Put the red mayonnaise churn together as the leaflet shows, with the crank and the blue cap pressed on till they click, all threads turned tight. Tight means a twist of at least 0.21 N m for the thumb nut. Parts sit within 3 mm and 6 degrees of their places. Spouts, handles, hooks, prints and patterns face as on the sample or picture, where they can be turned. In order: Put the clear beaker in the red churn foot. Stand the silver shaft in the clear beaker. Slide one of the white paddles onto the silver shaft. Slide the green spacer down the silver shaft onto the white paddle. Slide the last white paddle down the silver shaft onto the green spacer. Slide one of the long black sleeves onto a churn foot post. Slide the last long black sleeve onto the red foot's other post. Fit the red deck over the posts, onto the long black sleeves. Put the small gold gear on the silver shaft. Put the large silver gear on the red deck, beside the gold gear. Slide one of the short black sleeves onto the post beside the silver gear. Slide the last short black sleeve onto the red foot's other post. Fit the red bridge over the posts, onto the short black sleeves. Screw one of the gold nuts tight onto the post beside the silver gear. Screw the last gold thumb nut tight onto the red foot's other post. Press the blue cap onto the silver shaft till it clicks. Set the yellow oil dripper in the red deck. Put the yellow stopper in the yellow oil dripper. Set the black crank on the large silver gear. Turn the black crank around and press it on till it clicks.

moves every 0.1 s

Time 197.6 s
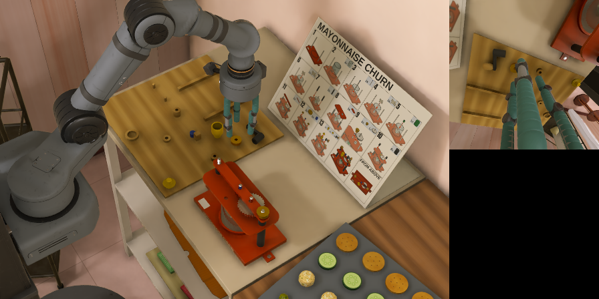C551 R509840542500600499518499402047e461736523

R496535524
R498531514
R499522505
R500513501
R500506500
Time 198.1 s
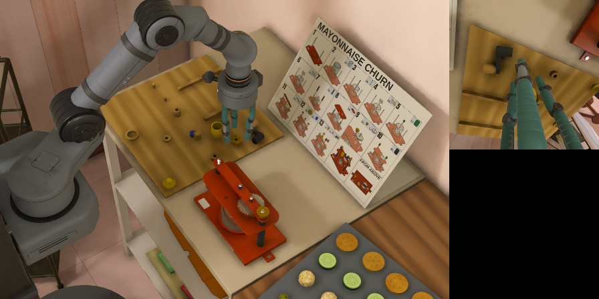C551 R509853548500600500517500402047e465743529

hold
hold
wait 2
R500503500
R500507500500499500500
R500512500
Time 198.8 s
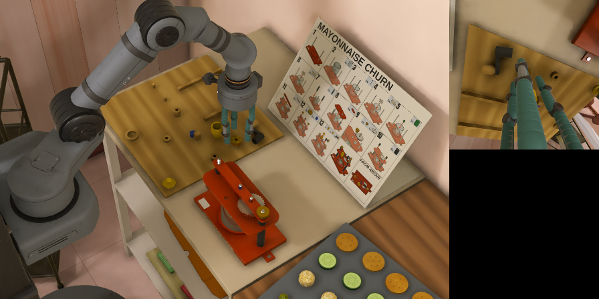C551 R508854548500600500518500402047e466743529

R500515500e502510504
R500513500
R499508500
R500503500
hold
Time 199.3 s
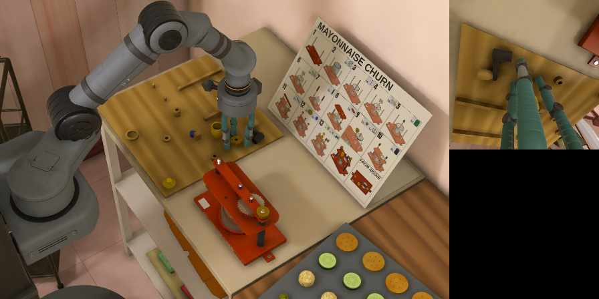C551 R508860548500600500518500402047e467747531

hold
R500500500499500500471
hold
R500500500500500500500
hold
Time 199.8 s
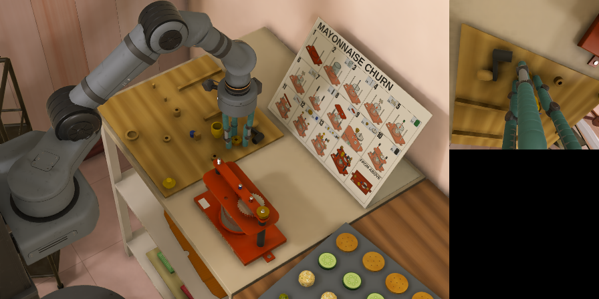C551 R508860548500600499518499402032e467747531

hold
hold
hold
hold
hold
hold
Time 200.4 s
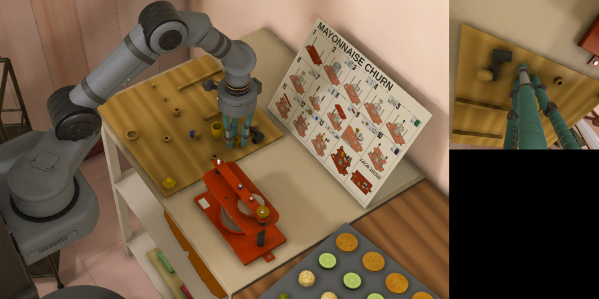C551 R508860548500600499518499402027e467747531

R500494500
R500486499
R498474493
R496465486500499500500
R495465480500494500500
